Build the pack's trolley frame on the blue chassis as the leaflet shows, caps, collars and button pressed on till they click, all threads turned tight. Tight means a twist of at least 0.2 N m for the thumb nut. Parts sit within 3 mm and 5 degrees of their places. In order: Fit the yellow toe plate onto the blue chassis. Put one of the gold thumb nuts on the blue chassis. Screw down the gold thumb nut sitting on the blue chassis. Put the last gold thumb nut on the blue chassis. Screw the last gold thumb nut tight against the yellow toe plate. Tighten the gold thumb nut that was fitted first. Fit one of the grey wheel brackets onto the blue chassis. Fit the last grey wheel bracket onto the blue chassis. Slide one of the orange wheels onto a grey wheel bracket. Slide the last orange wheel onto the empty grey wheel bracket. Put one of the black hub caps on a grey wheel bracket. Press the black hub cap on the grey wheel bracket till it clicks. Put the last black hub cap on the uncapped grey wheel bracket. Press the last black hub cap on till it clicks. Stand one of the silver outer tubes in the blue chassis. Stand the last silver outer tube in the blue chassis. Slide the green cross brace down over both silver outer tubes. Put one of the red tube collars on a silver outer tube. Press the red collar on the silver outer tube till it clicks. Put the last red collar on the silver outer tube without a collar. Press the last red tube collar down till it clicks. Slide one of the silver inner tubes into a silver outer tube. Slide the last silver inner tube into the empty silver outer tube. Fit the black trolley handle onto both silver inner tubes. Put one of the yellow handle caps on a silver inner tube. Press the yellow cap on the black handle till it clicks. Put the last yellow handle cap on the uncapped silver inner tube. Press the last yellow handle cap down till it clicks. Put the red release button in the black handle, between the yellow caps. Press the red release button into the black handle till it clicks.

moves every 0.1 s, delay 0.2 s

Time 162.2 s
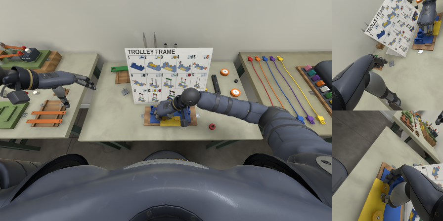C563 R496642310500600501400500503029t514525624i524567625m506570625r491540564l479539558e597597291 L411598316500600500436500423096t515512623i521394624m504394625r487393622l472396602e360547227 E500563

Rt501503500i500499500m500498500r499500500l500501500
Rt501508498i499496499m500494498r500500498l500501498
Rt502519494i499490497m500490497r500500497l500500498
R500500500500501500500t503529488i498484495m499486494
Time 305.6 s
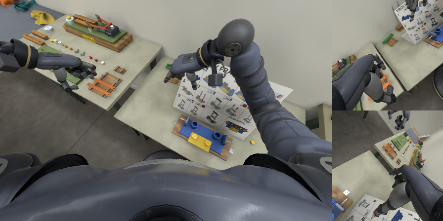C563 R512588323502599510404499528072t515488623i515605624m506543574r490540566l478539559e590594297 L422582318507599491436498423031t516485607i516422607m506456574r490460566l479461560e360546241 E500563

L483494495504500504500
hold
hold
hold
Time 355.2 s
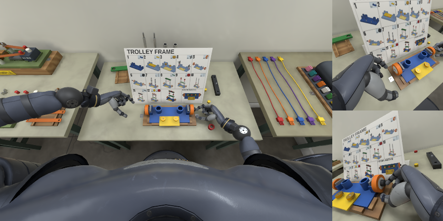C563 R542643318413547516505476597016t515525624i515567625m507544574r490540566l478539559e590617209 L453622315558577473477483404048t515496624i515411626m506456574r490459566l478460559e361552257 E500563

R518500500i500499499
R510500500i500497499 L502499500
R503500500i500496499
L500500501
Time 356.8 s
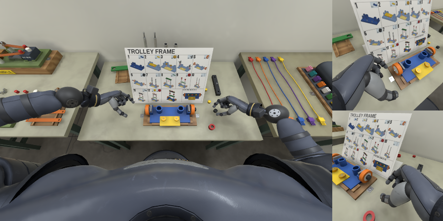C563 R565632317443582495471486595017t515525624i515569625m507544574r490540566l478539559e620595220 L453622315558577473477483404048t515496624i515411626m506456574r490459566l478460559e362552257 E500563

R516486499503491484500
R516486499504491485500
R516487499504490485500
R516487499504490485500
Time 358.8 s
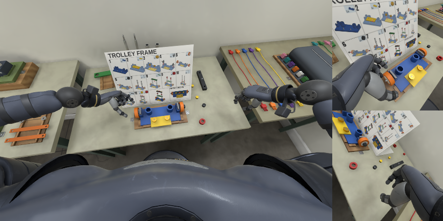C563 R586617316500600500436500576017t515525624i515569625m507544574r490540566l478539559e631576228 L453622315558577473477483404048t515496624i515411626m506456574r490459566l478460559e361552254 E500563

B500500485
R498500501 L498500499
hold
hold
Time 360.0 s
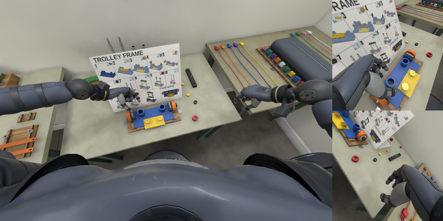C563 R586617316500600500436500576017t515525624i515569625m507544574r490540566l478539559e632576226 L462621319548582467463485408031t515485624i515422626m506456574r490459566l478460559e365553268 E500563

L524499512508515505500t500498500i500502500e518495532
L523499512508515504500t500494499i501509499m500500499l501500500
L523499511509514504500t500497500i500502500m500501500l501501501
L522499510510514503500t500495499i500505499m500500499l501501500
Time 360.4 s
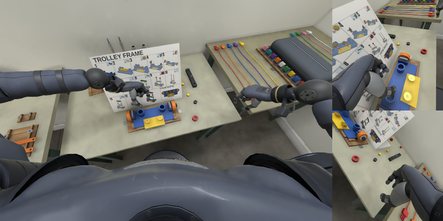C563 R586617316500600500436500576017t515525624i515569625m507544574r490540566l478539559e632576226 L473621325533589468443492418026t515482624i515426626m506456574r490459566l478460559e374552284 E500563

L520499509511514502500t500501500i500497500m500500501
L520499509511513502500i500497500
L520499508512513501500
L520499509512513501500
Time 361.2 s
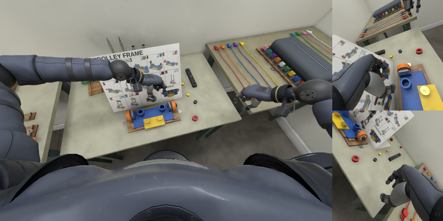C563 R586617316500600500436500576017t515525624i515569625m507544574r490540566l478539559e632576226 L490620333518598489415510448022t515479624i515427625m506456575r490459566l479461559e388552301 E500563

L526502506514511500500
L529504505514510500500
L533508504515509501500
L537511503516507503500
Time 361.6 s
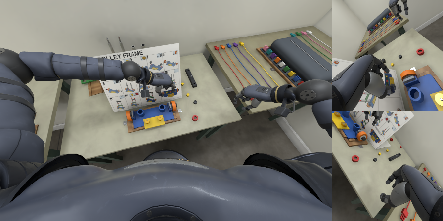C563 R586617316500600500436500576017t515525624i515569625m507544574r490540566l478539559e632576226 L501621337517598506407518467022t515479624i515427625m506456575r490459566l479461559e396553306 E500563

L542514501516505505500
L546518499515502507500
L548521497514499509500
L547523496513497510500e559527508
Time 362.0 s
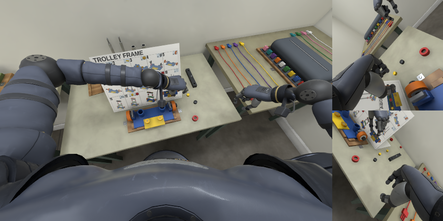C563 R586617316500600500436500576017t515525624i515569625m507544574r490540566l478539559e632576226 L518627339513596526404518481022t515479624i515427625m506456575r490459566l479461559e409563312 E500563

L545524495512496511500e562521504
L541524494511495512500e562517500
L530518495508496509500
L518512497504497506500
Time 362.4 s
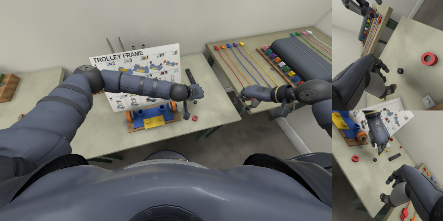C563 R586618316500600500436500576017t515525624i515569625m507544574r490540566l478539559e632576226 L538637338496590543402506479022t515479624i515427625m506456575r490459566l479461559e434575316 E500563

L508506499502498503500
hold
hold
hold
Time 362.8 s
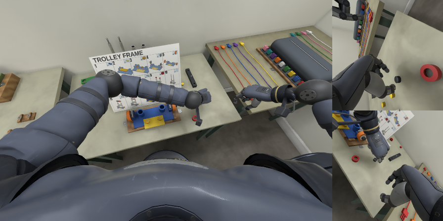C563 R586617316500600500436500576017t515525624i515569625m507544574r490540566l478539559e631576226 L544641337488587548403500475022t515479624i515427625m506456575r490459566l479461559e449578315 E500563

L499508502
L497517505
L497520506500501500500
L497517506
L498510504
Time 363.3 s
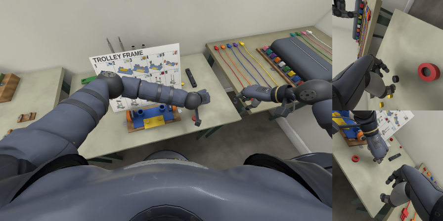C563 R586617316500600500436500576017t515525624i515569625m507544574r490540566l478539559e632576226 L544645338488587549403500475022t515479624i515427625m506456575r490459566l479461559e449580314 E500563

hold
hold
Lt500497500i500503500
Lt500496500i500504500
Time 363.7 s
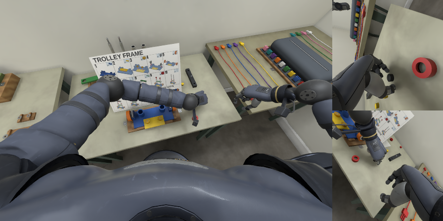C563 R586617316500600500436500576017t515525624i515569625m507544574r490540566l478539559e632576226 L543649340488586549403500476023t515479624i515427625m506456575r490459566l479461559e449583313 E500563

Li500504500
Lt500497500i500504500
Lt500497500i500504500
Li500504500
Lt500497500i500505500
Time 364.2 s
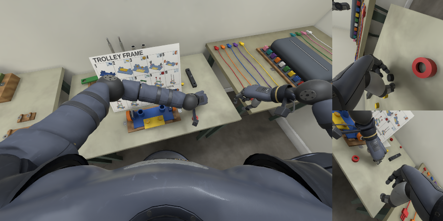C563 R586617316500600500436500576017t515525624i515569625m507544574r490540566l478539559e632576226 L543649340488586549403500476017t515476624i516430625m506457575r490459566l479461559e449583313 E500563

Lt500497500i500505500
Lt500497500i500505500
Lt499497500i500505500
Lt500498500i500504499m500500499
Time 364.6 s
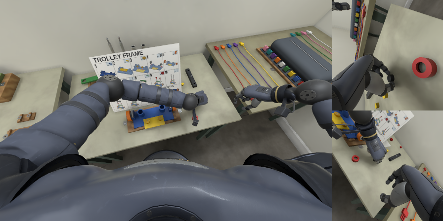C563 R586617316500600500436500576017t515525624i515569625m507544574r490540566l478539559e632576226 L543649340488586549403500476012t515473624i516435625m506456575r490459566l479461559e449583313 E500563

Lt500492498i501509497m500500497r500500498l500499499
Lt502485495i503515494r500500497l500500497
Lt502488497i502510497m500500497
L500499500t501493498i501505498m500500497r500500497l501500497
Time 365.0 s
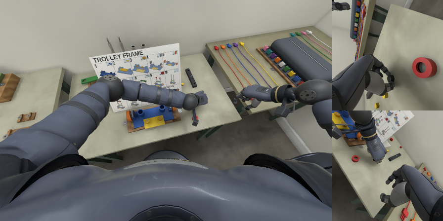C563 R586617316500600500436500576017t515525624i515569625m507544574r490540566l478539559e632576226 L543649340488586549403500476009t515472624i515439625m506456574r490459565l479461559e449583313 E500563

L500493500i500504499m500500497r500500497
L500487500m500500497l501499498
L500485500m500500497r500500497l500500498
L500487499
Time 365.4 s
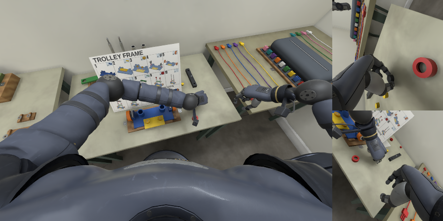C563 R586617316500600500436500576017t515525624i515569625m507544574r490540566l478539559e632576226 L543649340488587549403500476008t515471624i516439625m507456570r490459562l479461556e449582313 E500563

Lt500495499i501507498m500500497r500499497l500499498
L500498500
hold
Li501506498m500499498r499499499l500499499
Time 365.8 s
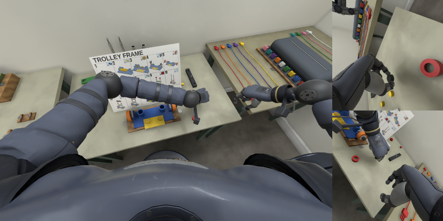C563 R586617316500600500436500576017t515525624i515569625m507544574r490540566l478539559e632576226 L543643339488586549403500476008t516470624i516438625m507456567r491459559l479461553e448580314 E500563

L499498500500499499500
L495488502499496496500e491496502
L490477504498493492500e482494503
L485468505497491488500e474495502
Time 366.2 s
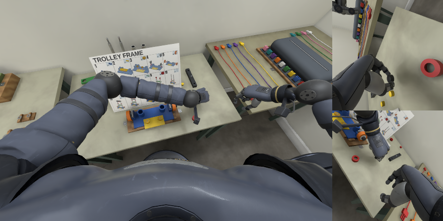C563 R586617316500600500436500576017t515525624i515569625m507544574r490540566l478539559e632576226 L543643339488587549403500476009t515471624i516439625m507455564r490458557l479459552e448580314 E500563

L481464505496489486500t501492498r500499499
L479461506495490485500
L477461505494491485500t501491498i501508498m500500499
L475460505493493485500t501489497i501510497
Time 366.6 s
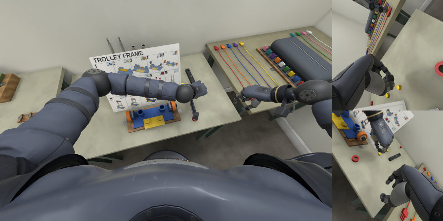C563 R586618316500600500436500576017t515525624i515569625m507544574r490540566l478539559e632576226 L538630341497590544408515463009t515471624i516439625m507455564r490458557l479459552e437578315 E500563

L473460505492495484500t501488497i501512497e459489494
L471461504491497484500t501486496i502513496
L471462504491498485500t502485495i503515495
L471464504490500485500l500499499
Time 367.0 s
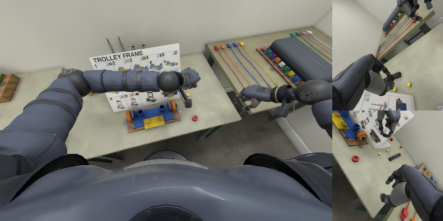C563 R586618316500600500436500576017t515525624i515569625m507544574r490540566l478539559e632576226 L528613343514593535419531451008t515470624i515439625m507455563r490457556l479459551e420575313 E500563

L470466503489501485500t501486496i502514495
L470468503488502485500t501488497i501512496
L470471503488503486500t501494499i500507498e464475482
L471473502488503487500
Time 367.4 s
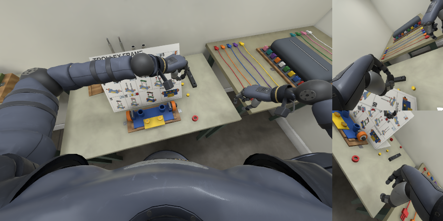C563 R586617316500600500436500576017t515525624i515569625m507544574r490540566l478539559e632576226 L517599344532592523426540445008t516470623i517439625m507455563r490457556l478458551e401569307 E500563

L471475502487502487500t501491498i501508498
L470478501486501486500t501492498i501507498l500501501
L468481500486501487500m500500501
L468486497486499487500t500491498i501508498
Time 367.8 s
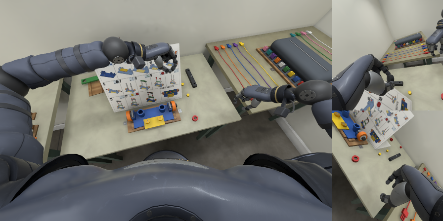C563 R586618316500600500436500576017t515525624i515569625m507544574r490540566l478539559e632576226 L505586344551586506433544440009t516471624i515439625m507455563r490457556l478458551e387560299 E500563

L467493495486496487500t500492498i501507498
L466503491487494488500i501508498
L464512488489491489500i501508498
L464522484490488490500
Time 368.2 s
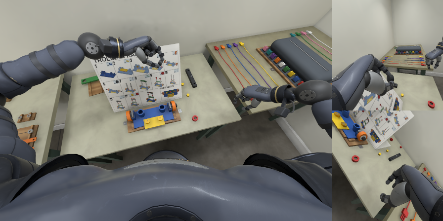C563 R586618316500600500436500576017t515525624i515569625m507544574r490540566l478539559e632576226 L490578343569571489445543429008t516470624i515438625m507455563r490457556l478459551e377561287 E500563

L465529482491487492500
L471530483494488494500
L476528485496490496500
L479527486497491497500
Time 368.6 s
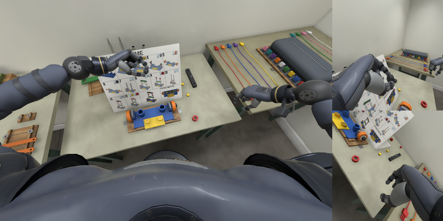C563 R586618316500600500436500576017t515525624i515569625m507544574r490540566l478539559e632576226 L476585338580560491461539416008t515470624i515438626m507455563r490457556l478459551e367565268 E500563

L482525487497492498500
L486523488498494498500
L487522489499494498500
L486522489498494498500
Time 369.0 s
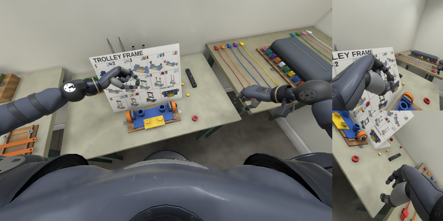C563 R586618316500600500436500576017t515525624i515569625m507544574r490540566l478539559e632576226 L465597331584554501479535409008t515470624i515438626m507455563r490457556l478459551e364568254 E500563

L485523489498493499500
L485525488498493499500
L484526487499493499500e507518468
L482531485499492499500e512524460
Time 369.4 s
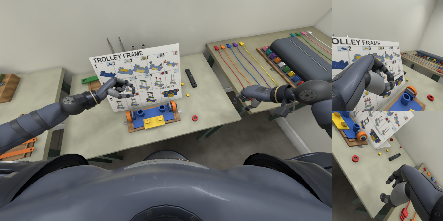C563 R586618316500600500436500576017t515525624i515569625m507544574r490540566l478539559e632576226 L459607327585552508489534407008t515470624i515438626m507455563r490457556l478459551e364575242 E500563

L478538482498490498500e522533449
L475543479498489498500e532536442
L474544478498489499500e538533445
L478540480498491500500
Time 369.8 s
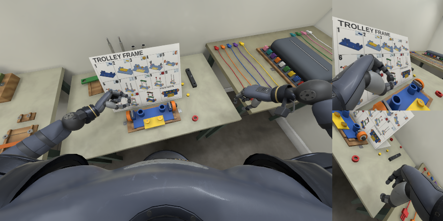C563 R586617316500600500436500576017t515525624i515569625m507544574r490540566l478539559e632576226 L451620321584550518501532405008t515470624i515438626m507455563r490457556l478459551e370585224 E500563

L483533484498493500500
L488525489499495500500
L492516494500497499500t500493499
L496507497500498500500
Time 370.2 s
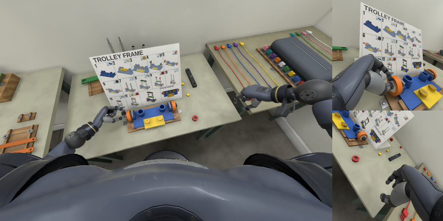C563 R586617316500600500436500576017t515525624i515569625m507544574r490540566l478539559e632576226 L441637313582550528515529406008t516470624i515438626m507455563r490457556l478459551e385597204 E500563

L499502499
hold
hold
hold
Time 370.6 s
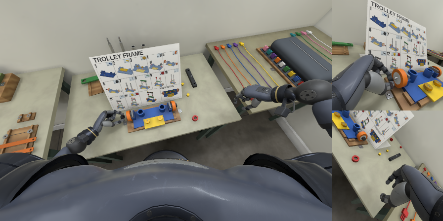C563 R586617316500600500436500576017t515525624i515569625m507544574r490540566l478539559e632576226 L438641311581550531518529406009t515470624i515438626m507455563r490457556l478459551e390599200 E500563

L501499500498499506500
L502499500497498513500
L503499501496497515500
L504498501496497515500
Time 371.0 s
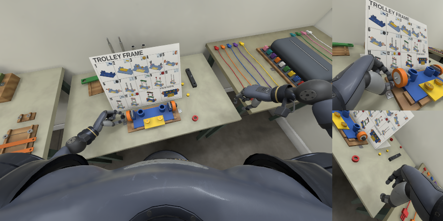C563 R586617316500600500436500576017t515525624i515569625m507544574r490540566l478539559e632576226 L439641311579553531518529406009t515470625i515438626m507455563r490457556l478459551e387597201 E500563

L504498500496497515500e460459542
L503498500496497515500t501491497i502510497e468463546
L502499501496497515500t501489497i502511497
L502500500497497514500t501487496i502513496m500500499
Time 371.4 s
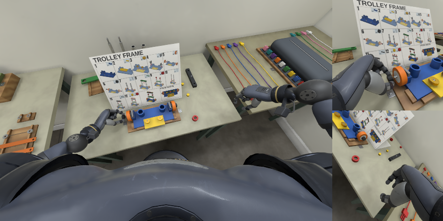C563 R586617316500600500436500576017t515525624i515569625m507544574r490540566l478539559e632576226 L440641311563571531515527405009t515470625i515438626m507455563r490457556l478459551e371582214 E500563

L500500500498498509500t501493498i501508497l501499499
Ll501500500
Li501508498
Li501507498m500500501
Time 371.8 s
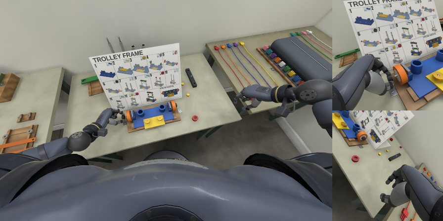C563 R586617316500600500436500576017t515525624i515569625m507544574r490540566l478539559e632576226 L440641311547583529514525404008t515470624i516439626m507455563r490457556l478459551e364573228 E500563

L501500500
L503500501
L504500501500499499500
L504500501
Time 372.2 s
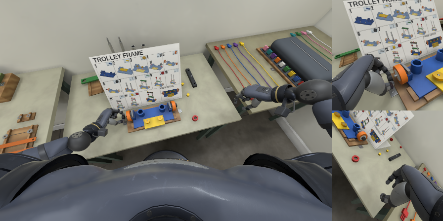C563 R586617316500600500436500576017t515525624i515569625m507544574r490540566l478539559e632576226 L440642311547583529514525404008t516470624i516438625m507455563r490457556l478459551e364573228 E500563

hold
L503500501
L504500501
L505500501
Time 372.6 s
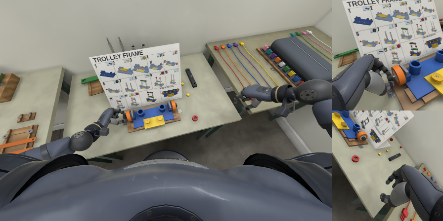C563 R586617316500600500436500576017t515525624i515569625m507544574r490540566l478539559e632576226 L441642312548583529515525404008t516470624i516438625m507455563r490457556l478459551e365575228 E500563

L506500501
L505499501
hold
hold
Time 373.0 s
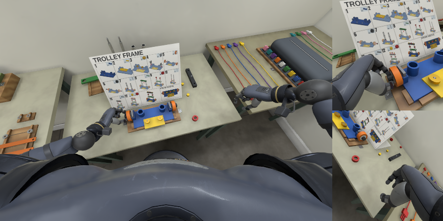C563 R586617316500600500436500576017t515525624i515569625m507544574r490540566l478539559e632576226 L444642312548583530515525404008t516470624i516438625m507455563r490457556l478459551e366578228 E500563

hold
Lt500496499i500504499
Lt500499500i500501500
Lt500502500i500499500
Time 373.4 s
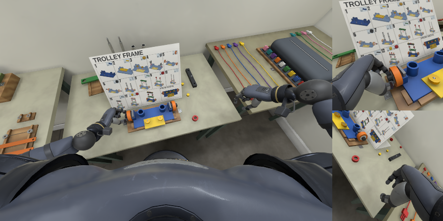C563 R586617316500600500436500576017t515525624i515569625m507544574r490540566l478539559e632576226 L444641312548583529515525404008t516470624i516438625m507455563r490457556l478459551e366578229 E500563

Lt500503500i500497500
Lt500504500i500496500
Li500496500
Lt500501500i500497500
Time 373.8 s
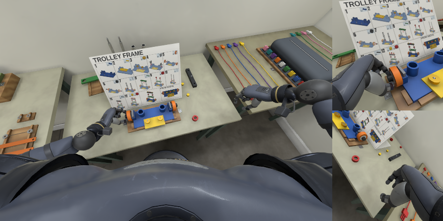C563 R586617316500600500436500576017t515525624i515569625m507544574r490540566l478539559e632576226 L444641312548583529515525404012t515473624i515436625m507455564r490457556l478459551e366578229 E500563

Li500498500
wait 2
L496500499
L490500498
L488501494i500499500m500501503r500501502l500501502
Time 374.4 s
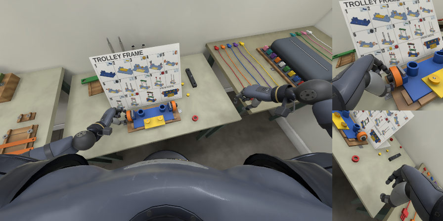C563 R586617316500600500436500576017t515525624i515569625m507544574r490540566l478539559e632576226 L444641312548583529515525404015t515474624i515433625m507455564r490457556l478459551e366578229 E500563

L491500490t500501500m500501506r500503504l501503503
L496500486r500502506l500502505
L501500485m499500506r500501503l500501503
L504500489m499500505r500500502l500500502
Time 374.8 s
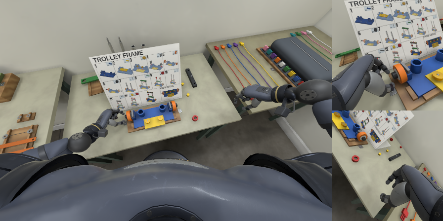C563 R586617316500600500436500576017t515525624i515569625m507544574r490540566l478539559e632576226 L440642310548583529515525404015t515474624i515432625m507456565r490458557l478459552e364573227 E500563

L507500496m500501503r500500502l501500502
L509500501m500500502
L510500503r500500502
L511500502m500499501r500500502l500500502
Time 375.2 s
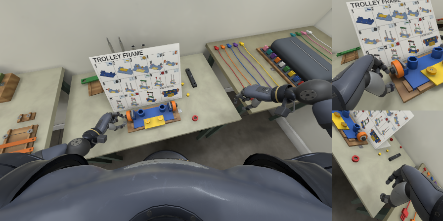C563 R586617316500600500436500576017t515525624i515569625m507544574r490540566l478539559e632576226 L441642305548583529515525404016t515475624i515431626m506457573r490460562l478461556e364572225 E500563

L514500502500501499500r500500502
L515500503r500500502
R503502500 L515499502i501498501
hold
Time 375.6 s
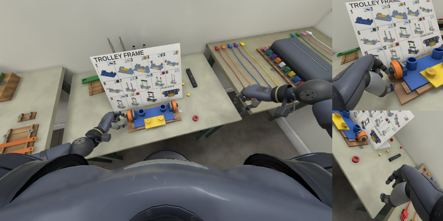C563 R586617316501600500436500576017t515525624i515569625m507544574r490540566l478539559e633576226 L443642307546583531517526405016t515475624i515433625m506456574r490460565l479461559e366576226 E500563

R504502501 L515500501i501497501
Li501496501
L509500500i501495502
L499499497
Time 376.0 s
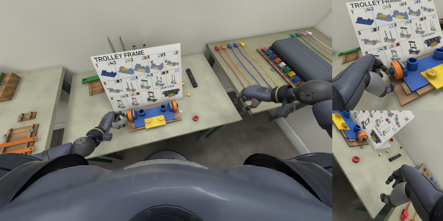C563 R586617316501600500436500576017t515525624i515569625m507544574r490540566l478539559e633576226 L444642307546583532518526405015t515475624i515434624m507456574r490460566l478461559e367577226 E500563

L490500496i501495502e494480498
R501501501 L482500495e494477498
L482500495i500501499e495480500
R497499501 L490500497i499503499
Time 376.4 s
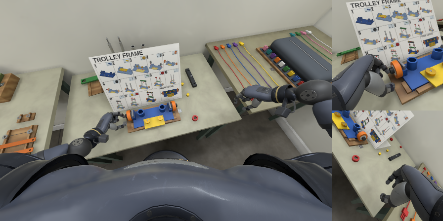C563 R586617316500600500436500576017t515525624i515569625m507544574r490540566l478539559e632576225 L441641306547583530517525405017t515475624i515430626m506456574r490460566l478461559e364572225 E500563

hold
hold
hold
R500499499t500499500i500502500m499500501 L500501500
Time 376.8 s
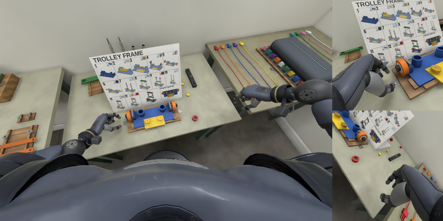C563 R586617316500600500436500576017t515525624i515569625m507544574r490540566l478539559e632575226 L436642304548582530516525405017t515475624i515431626m506456574r490460566l478461559e363567225 E500563

R500499499t500491502i501511502m499500512
Rt500478502i501523502m498514535 L501500500
Rt500469499i504530499m498537546
Rt500472497i508523498m499558538
